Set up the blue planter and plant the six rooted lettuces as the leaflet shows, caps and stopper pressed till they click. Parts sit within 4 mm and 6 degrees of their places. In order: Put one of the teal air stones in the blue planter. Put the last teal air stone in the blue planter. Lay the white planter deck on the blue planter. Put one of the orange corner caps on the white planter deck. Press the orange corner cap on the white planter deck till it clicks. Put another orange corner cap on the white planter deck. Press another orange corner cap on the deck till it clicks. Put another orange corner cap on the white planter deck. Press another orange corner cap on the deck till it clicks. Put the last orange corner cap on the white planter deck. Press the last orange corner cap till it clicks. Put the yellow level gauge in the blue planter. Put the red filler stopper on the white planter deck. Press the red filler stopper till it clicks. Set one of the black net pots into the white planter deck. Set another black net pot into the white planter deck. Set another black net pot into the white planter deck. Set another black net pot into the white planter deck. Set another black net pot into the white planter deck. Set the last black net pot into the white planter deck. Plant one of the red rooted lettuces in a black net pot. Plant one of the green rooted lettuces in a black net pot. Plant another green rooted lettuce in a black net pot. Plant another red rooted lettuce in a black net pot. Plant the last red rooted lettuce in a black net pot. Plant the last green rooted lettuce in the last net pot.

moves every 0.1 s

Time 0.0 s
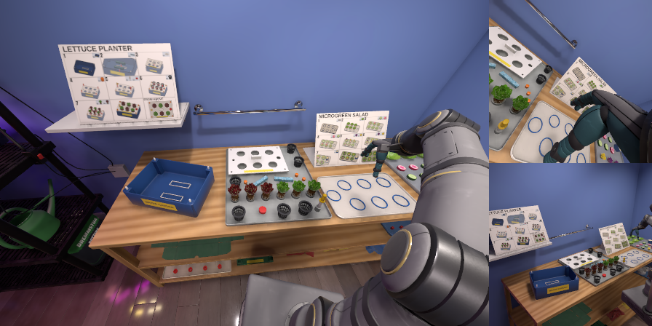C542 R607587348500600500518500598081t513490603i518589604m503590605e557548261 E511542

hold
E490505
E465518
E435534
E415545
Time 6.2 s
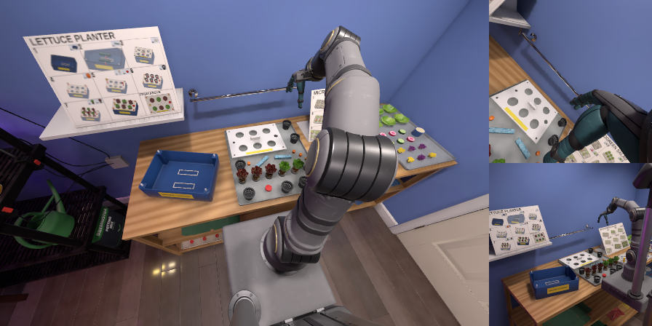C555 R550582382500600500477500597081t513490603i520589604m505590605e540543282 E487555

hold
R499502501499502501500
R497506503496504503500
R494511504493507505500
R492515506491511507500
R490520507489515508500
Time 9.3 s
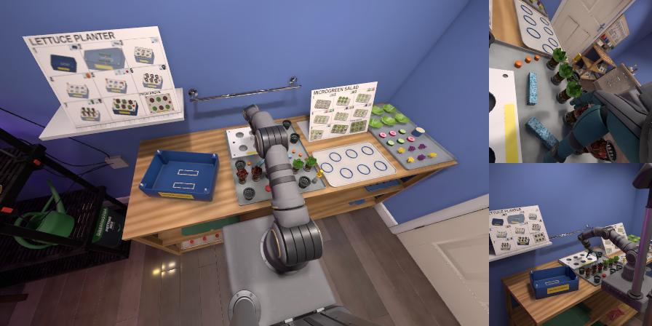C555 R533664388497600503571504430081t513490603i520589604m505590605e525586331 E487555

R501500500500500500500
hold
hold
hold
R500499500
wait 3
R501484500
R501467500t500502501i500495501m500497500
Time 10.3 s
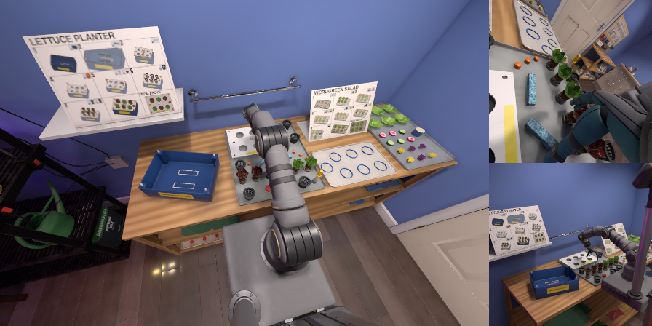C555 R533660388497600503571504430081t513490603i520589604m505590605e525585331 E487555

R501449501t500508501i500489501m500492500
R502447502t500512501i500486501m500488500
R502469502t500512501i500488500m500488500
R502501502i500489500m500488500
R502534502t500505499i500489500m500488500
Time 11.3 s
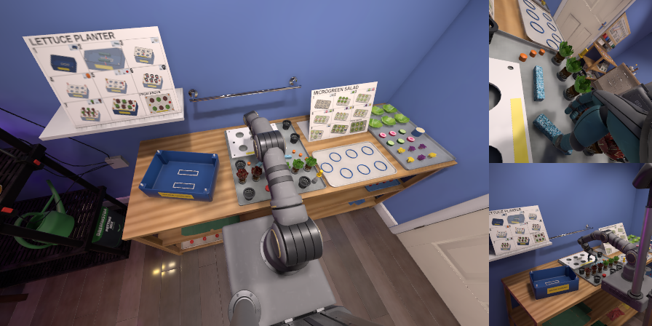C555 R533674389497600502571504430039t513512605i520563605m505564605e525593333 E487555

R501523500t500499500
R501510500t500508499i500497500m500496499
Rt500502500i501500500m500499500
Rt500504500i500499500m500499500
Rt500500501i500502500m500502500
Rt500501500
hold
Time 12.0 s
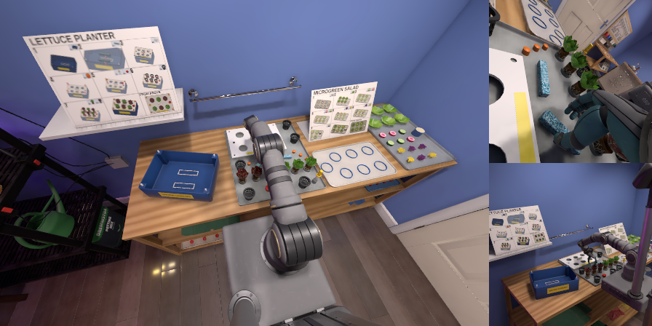C555 R533679389497600503571504430035t513515605i520563605m505563605e525597334 E487555

hold
R500504499500499500500
R499509499500498500500t500503500i500497500m500498500
R499513499i500498500m500499500
R500514500t500509498i500496499m500496499
R500510500t499500500i500499500m500500501
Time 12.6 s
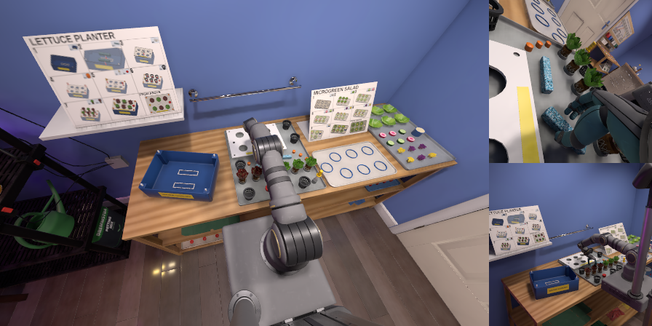C555 R533683388497600503573504431030t513519604i520561605m505562605e524599334 E487555

Rt500506499i500497500m500497500
Rt500497501i500500501m500499501
Rt500503500i500499500m500498500
Rt500499501i500498500m500498500
Rt500504500i500494500m500495500
Rt500504500i500495500m500495500
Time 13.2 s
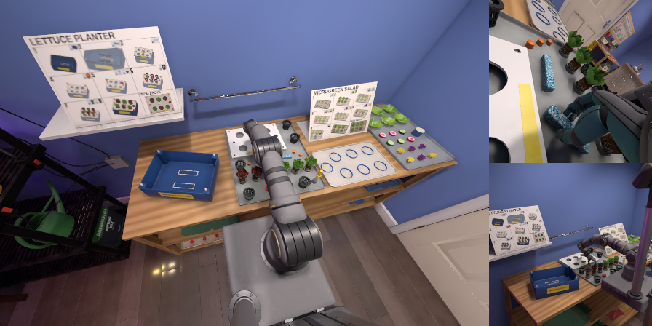C555 R533684388497600503573504431021t513523604i520556606m505557605e524600334 E487555

Rt500505500i500495500m500495500
Rt500501500i500498500m500499500
Rt501507498i499495499m500497499
Rt501514495i499492497m500494497
Rt502518494i499491497m500492497
Rt501516494m500492497
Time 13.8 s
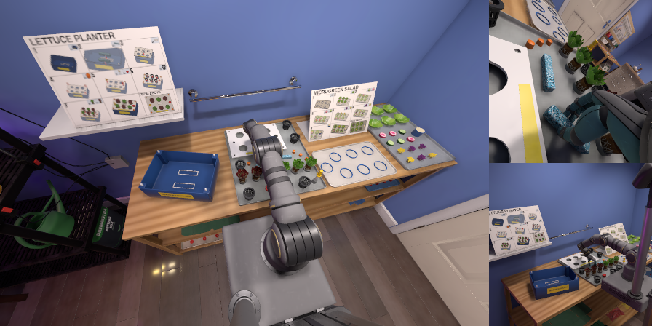C555 R533684388497600503573504431015t513526604i520554605m505554605e524600334 E487555

Rt502517494i499490497m499491497
hold
Ri498490497
hold
R501497500
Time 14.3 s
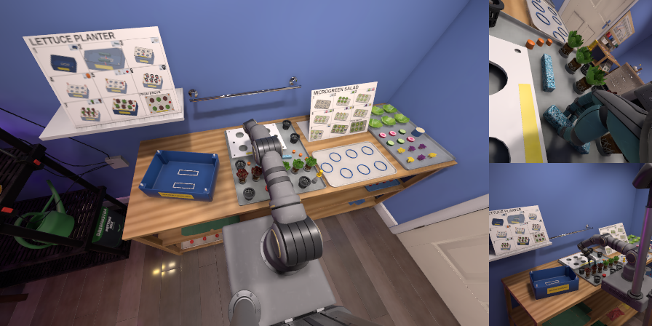C555 R533684388497600503573504431015t513526604i520553605m505554605e524600334 E487555

R500483500
R499467500500499500500
R495451499500497500500e501463492
R491443496500494500500
R482444493500489500500
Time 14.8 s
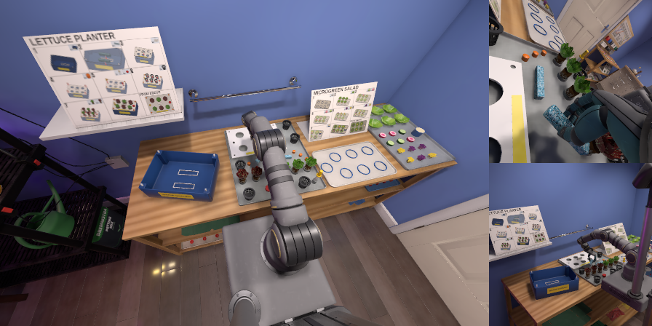C555 R531669388497600503575504434015t513526604i520553605m505553605e524588332 E487555

R473451490499484500500
R467467488499480499500
R464481487499479500500
R463492486500478500500
R463497486500478500500
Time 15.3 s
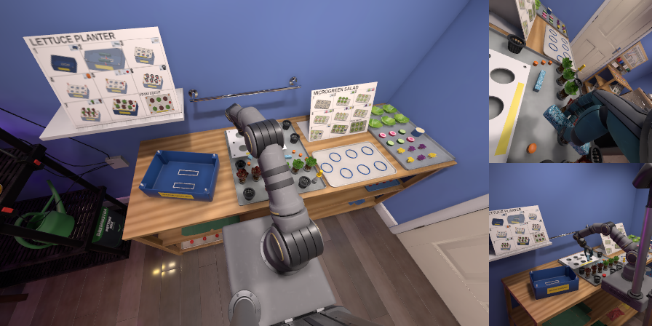C555 R517655383496600502591504459015t513526604i520553605m505553605e518574323 E487555

R463500486499478500500
R464501487499478500500
R464501487499478500500
R463501487500478501500
R463501487500478501500e491494489
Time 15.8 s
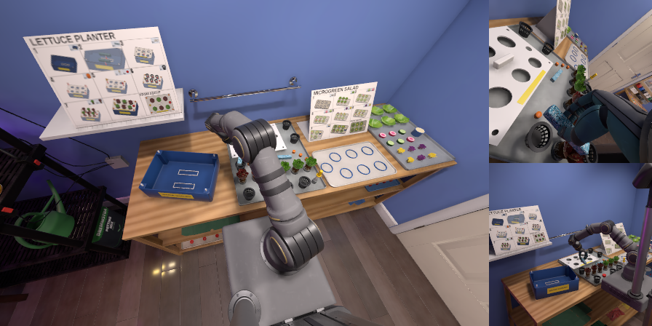C555 R499655376496600500600504494015t513526604i520553605m505553605e511569317 E487555

R464501487500478500500e492495490
R464501487500478500500
R464501486500478500500
R463501486500478501500
R464500487500478501500
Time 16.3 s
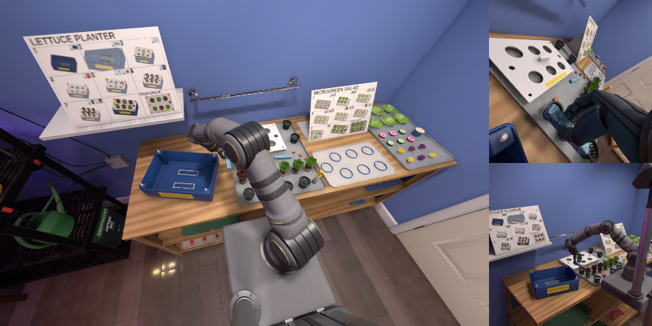C555 R482656370497600499595504530015t513526604i520553605m505553605e506567312 E487555

R464501487500478500500
R464501487500478500500t501517494
R464501487500478500500
R464501487500479501500
R464501486500478501500
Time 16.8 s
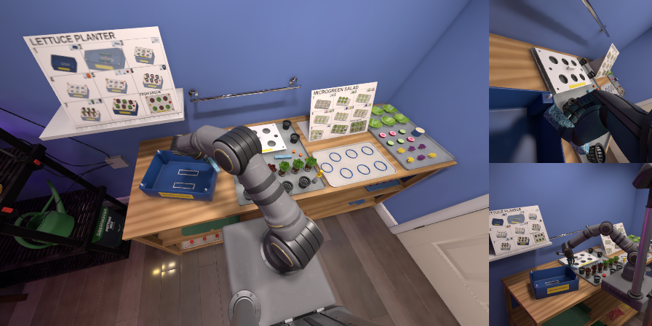C555 R465656364497600497579504561015t513526604i520553605m505553605e501567308 E487555

R463501487500478501500
R463500487500478500500
R464500487500478500500
R464501486500478500500
R464501487500478501500
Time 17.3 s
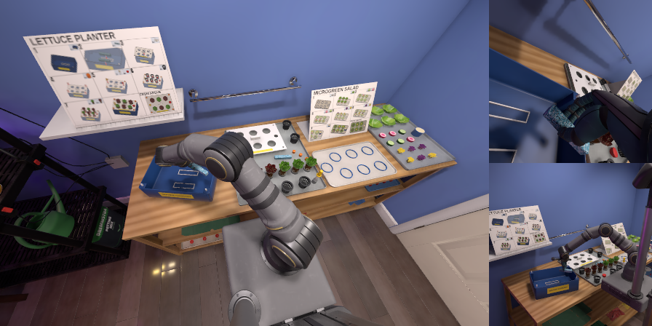C555 R448657357499600496553504585015t513526604i520553605m505554605e497569304 E487555

R464501487500478501500e493506498
R464502487500478501500
R464510487500478500500
R465520487500479500500
R471536489500482501500
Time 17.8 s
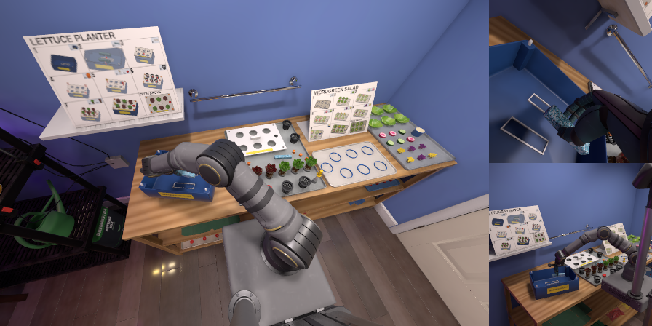C555 R430661351500600496520504598015t513526604i520553605m505554605e492574303 E487555

R479548492500487501500
R489549496500492501500
R496540499
R500523500
hold
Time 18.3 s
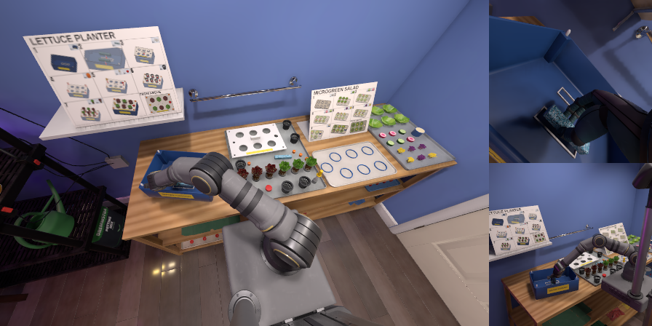C555 R425680349500600496508504600015t513526604i520553605m505554605e486585304 E487555

hold
R501499500
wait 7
R501499501
hold
hold
R499501501500500498500
R498504501499500496500
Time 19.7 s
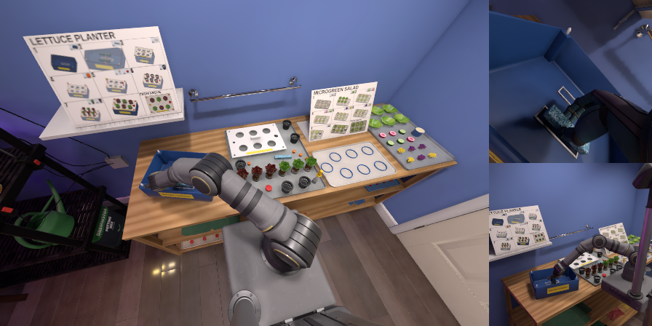C555 R424680349500600496508504600015t513526604i520553605m505554605e485586304 E487555

R498508501
R500511500t500513496i499492498m500494497
R501508500t500504499i500497499m500498499
R501504500t500499500i500501500m500501500
Rt500499500m500501500
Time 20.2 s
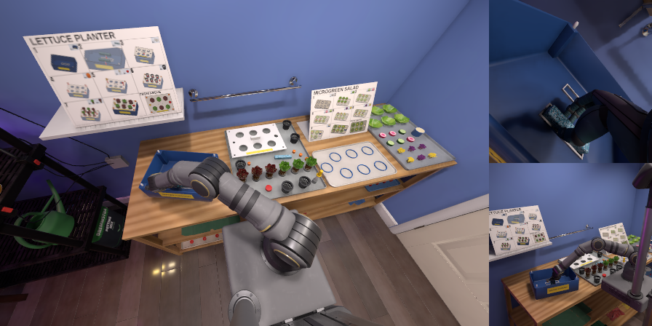C555 R424684349503600495508505600017t512524604i520554605m505554605e484590304 E487555

Rt500499500i500502500m500502500
Rt500498500i500503500m500503500
Rt501496500i500505500m500505500
Rt501495500
hold
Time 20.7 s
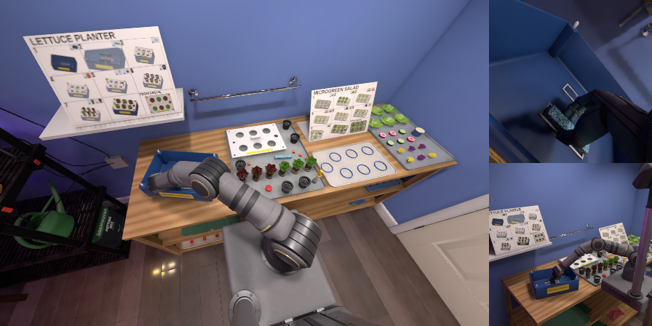C555 R424684349503600495508505600026t513520604i520559605m505559605e484590304 E487555

Rt500498500
hold
hold
R501483501
R502465501
R507448503e516465501
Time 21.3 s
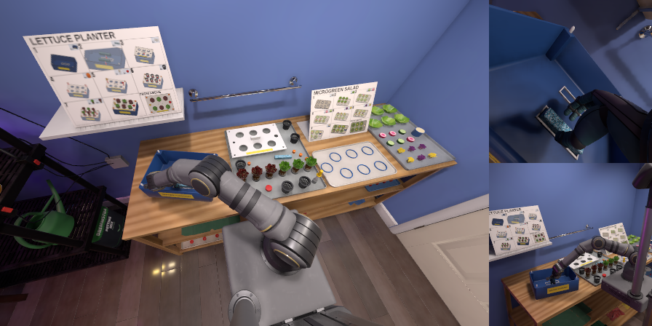C555 R424679349503600495508504600029t513518604i520560605m505560605e485586304 E487555

R515443505t500497500i500503500m500503500e523458500
R529446510500499500500i500504500e530454501
R541455513t500497500e535454499
R553470517500499500500e537460499
R559484519500499500500e536467499
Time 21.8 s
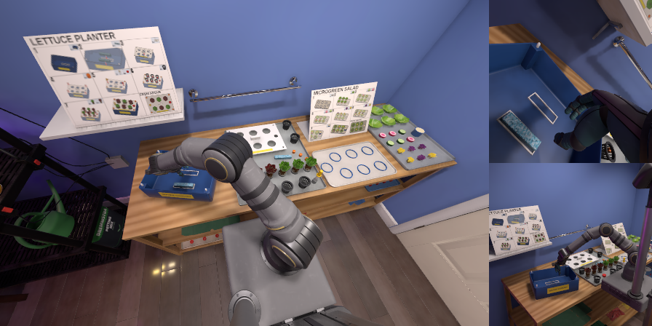C555 R438657354502600496507504600035t513516604i520563605m505563605e499566304 E487555

R563496521
R563503521499498500500
R563506521
R563507520500498500500
R563507520
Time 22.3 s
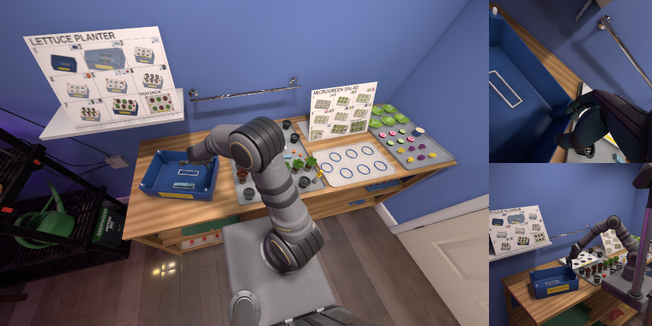C555 R466657363502600496504504600035t513515604i520564605m505563605e513556303 E487555

R564507521500499500500
R563507521499499500500
R563507521500498500500
R563507521500498501500
R563507521
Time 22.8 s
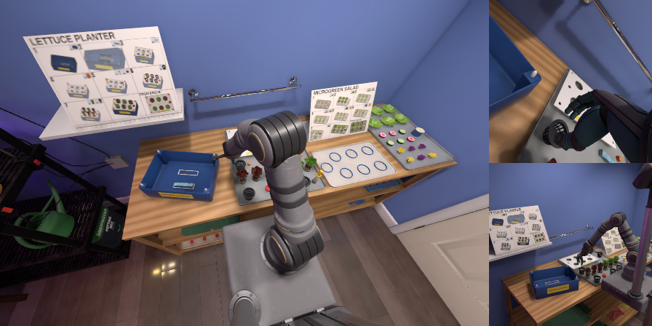C555 R495661373502600496501504600035t513515604i520564605m505563605e521553303 E487555

R563507521500499500500
R562507520500499500500
R563507520500498500500
R563507520
R563507521500498501500
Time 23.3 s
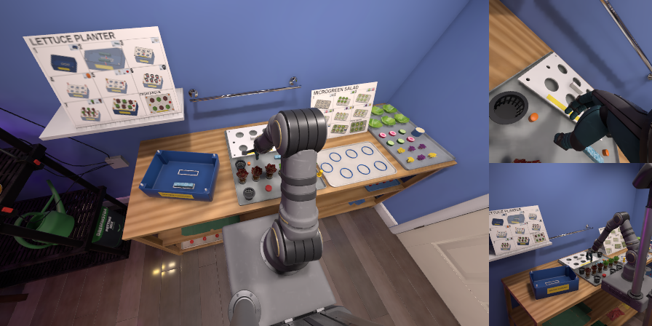C555 R524664382501600496499504600035t513515604i520564605m505563605e534555310 E487555

R562506521
R562506521501498501500
R562508521
R560513520501498500500
R554519519
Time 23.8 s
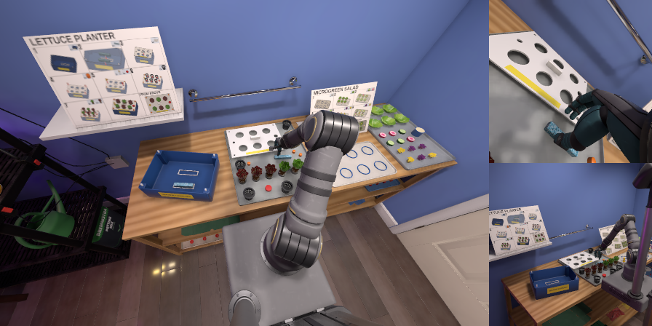C555 R553668392500600496496504600035t513515604i520564605m505563605e553562315 E487555

R538526513500499500500
R521529507
R507522502
R501510501
hold
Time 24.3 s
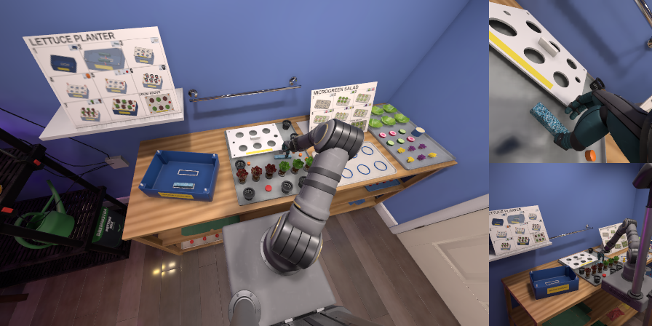C555 R563679395500600496495504600035t513515604i520564605m505563605e563572319 E487555

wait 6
R499500500
hold
hold
hold
R500505500
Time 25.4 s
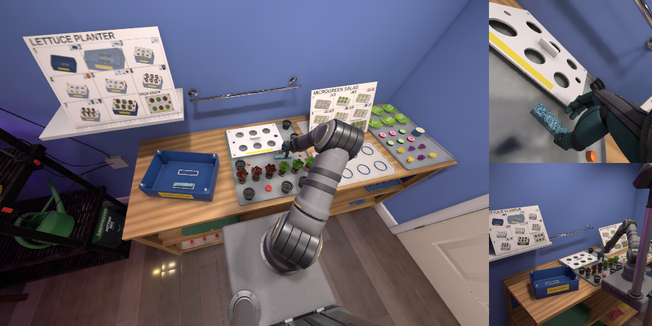C555 R563679395500600496495504600035t513515604i520564605m505563605e563572319 E487555

R499510500t500503500i500497500m500497500
R500514500500499501500t500504500i500498500m500498500
R500515500t501510499i500495499m500496499
R500511500t500502500i500499500m500499500
Rt500507499i500496499m500496499
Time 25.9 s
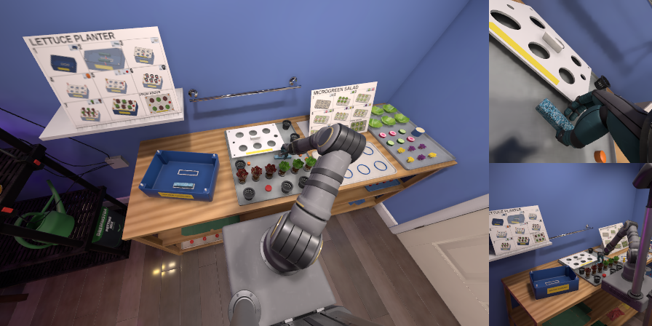C555 R563684395500600496494504600025t513522604i520560605m505560605e567577320 E487555

Rt500497500i500500501m501500500
Rt500500501i500498500m501498500
Rt500502501i500496501m500496501
Ri500495500
Rt500505500i500495500m500495500
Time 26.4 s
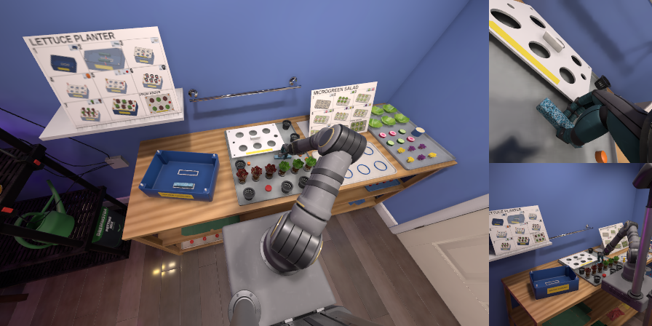C555 R563684395500600496494504600019t513524605i520555606m505555606e567577320 E487555

Rt500503499i500498499m500499499
Rt500509497i499495498m500496498
Rt501516495i499492498m500493497
Rt502518494i499491498m499491497
Ri499491497
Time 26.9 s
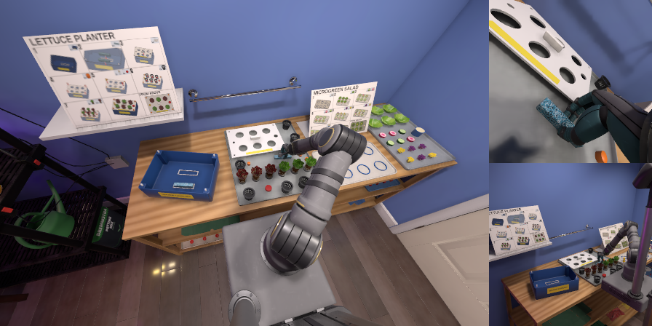C555 R563684395500600496494504600015t513526604i520554605m505554605e567577320 E487555

Rt502518494i499490497
hold
hold
R499484500
R496468498
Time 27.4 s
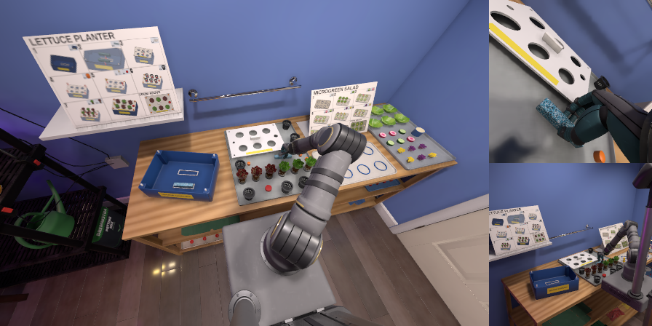C555 R562682395500600496494504600015t513526604i520553605m505554605e566576320 E487555

R486454494500501499500
R474453489t502517494i498491497m500492497
R460462483
R450475478500502500500
R444487475
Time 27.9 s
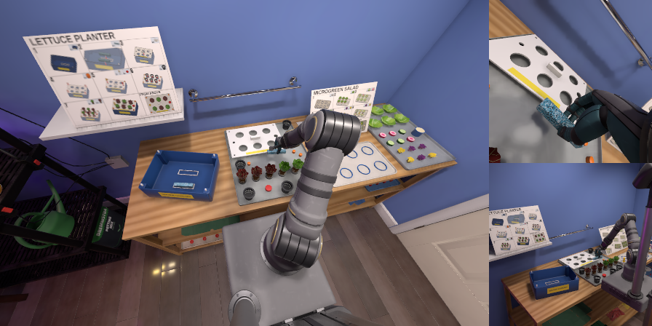C555 R547665388500600497496503600015t513526604i519554605m505554605e551559313 E487555

R442492475499502500500e473483486
R442494475e468486487
R441494475499502500500e465487487
R442494476e467490487
R441493478500502501500e470492488
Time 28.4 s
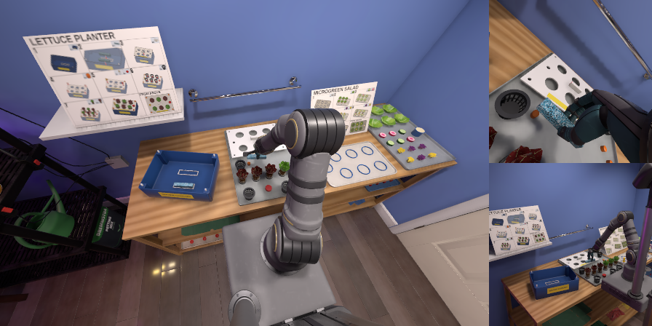C555 R520661377500600496499504600015t513526604i519554605m505554605e538553306 E487555

R441494481500502500500
R439493483
R438494486499501500500
R438493488499502501500
R438493491
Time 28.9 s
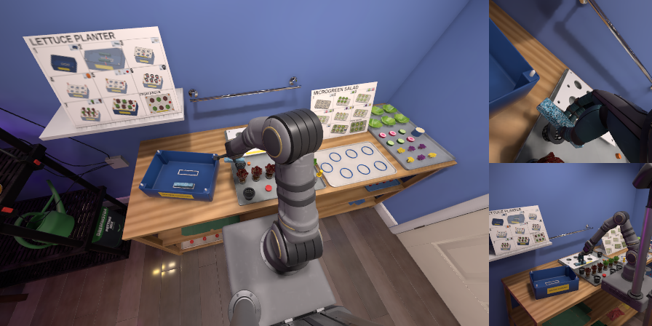C555 R491658370500600496502504600015t513526604i519554605m505554605e527552304 E487555

R438493493500502500500
R437493496
R437493498500502500500
R437493500
R438494501501502501500
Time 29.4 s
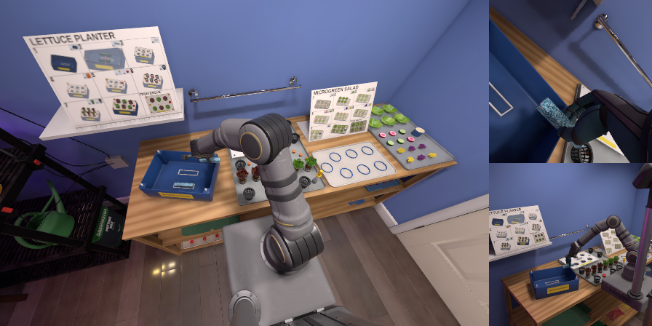C555 R462655368500600495505505600015t513526604i519554605m505554605e516559309 E487555

R438498501e470529514
R439504501501502501500
R443517502
R449529502500501500500
R461544502
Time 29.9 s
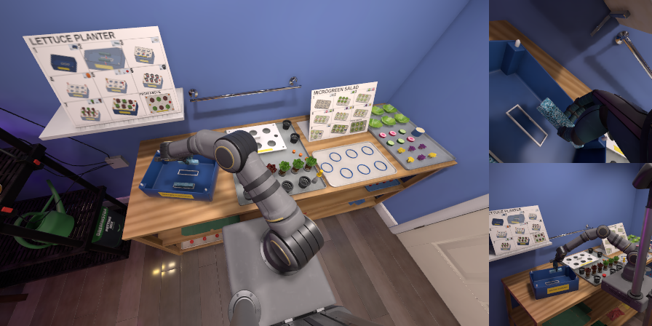C555 R435662369500600495508505600015t513526604i519554605m505554605e501575314 E487555

R474551501
R487549501501500501500
R495539501
R499523501
hold
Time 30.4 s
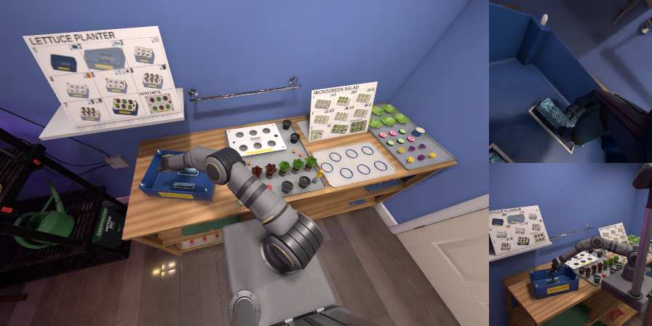C555 R430680369500600496508504600015t513526604i519554605m505554605e492592315 E487555

hold
hold
hold
Rt501516495
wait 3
Rm500493497
hold
R502499500t501516495i499492497
Rt501515495
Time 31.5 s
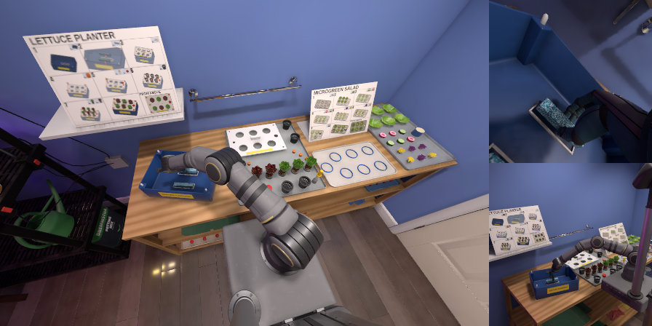C555 R430680369500600496508504600015t513526604i519553605m505554605e492592315 E487555

hold
hold
R501502500501502500500t502517494i499491497m500492497
R501505500
R501508499501502500500t502518494
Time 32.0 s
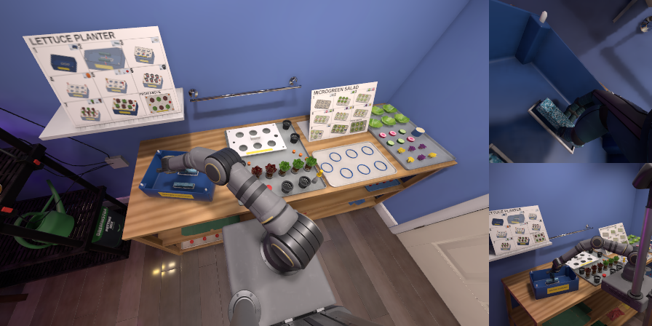C555 R430681369500600497509503600015t513526604i520553605m506554605e491593315 E487555

R501509500t501513496i499493498m499494498
R501507500t500505499i500498499m500498499
Rt500499500i500501500m500501500
Rt500499500i500501500m500501500
Rt500498500i500502500m500502500
Rt500498500i500502500m500502500
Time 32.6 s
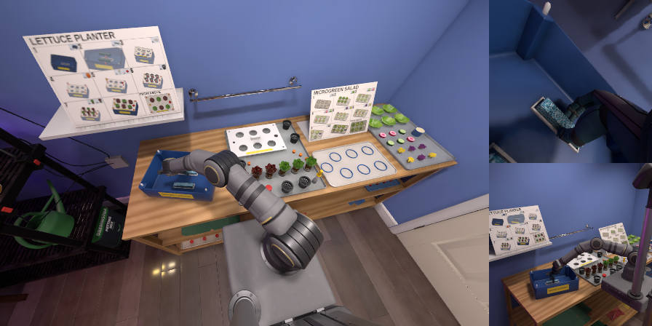C555 R430684369500600497510503599019t512523605i520556605m506556605e490595314 E487555

Rt500494500i500505500m500505500
Rt500495500m500504500
Ri500503500
hold
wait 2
R501483500
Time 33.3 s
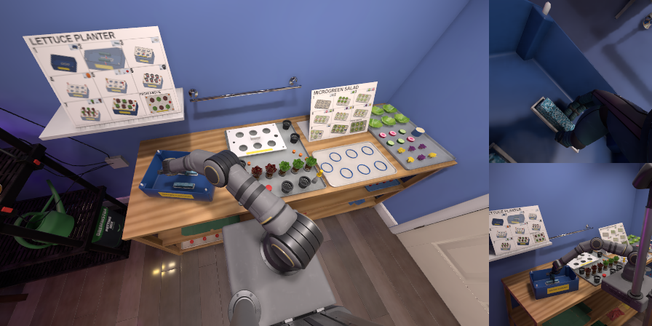C555 R430684369500600497510503599029t512519605i520560605m506560605e490595314 E487555

R502466501e509478502
R506449504
R513444508500499500500t500498500i500502500m500502500
R525445516500498499500
R536453522500496499500
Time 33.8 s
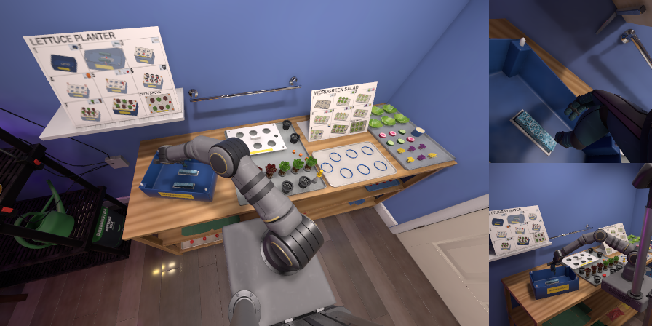C555 R434664371499600498509502600031t512517605i520561605m506561605e498580315 E487555

R546468528500495500500
R552482532500495500500
R555494535500495500500e535485510
R556501535500495500500e533491511
R556504535500495500500e532494511
